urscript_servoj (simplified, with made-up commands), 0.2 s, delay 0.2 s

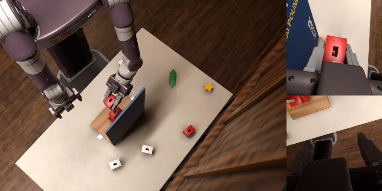R joints 11 15 33 113 1 19 -12, 359 -248 356, 0 0 -100, 0 -100 0, 94. L joints -21 35 53 69 -86 -38 32, 447 -109 301, 11 -70 -71, -99 -12 -3, 40. Torso joints 908. Base. Camera 775 -249 1487, -21 21 -96, 69 72 1
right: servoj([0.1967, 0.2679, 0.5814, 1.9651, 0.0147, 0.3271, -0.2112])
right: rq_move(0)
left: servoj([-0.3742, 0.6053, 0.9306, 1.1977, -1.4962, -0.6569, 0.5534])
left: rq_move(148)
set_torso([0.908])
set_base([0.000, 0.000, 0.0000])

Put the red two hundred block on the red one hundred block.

right: servoj([0.1970, 0.2667, 0.5819, 1.9665, 0.0148, 0.3262, -0.2117])
left: servoj([-0.3762, 0.6456, 0.9463, 1.1640, -1.4659, -0.6586, 0.5174])
left: rq_move(165)
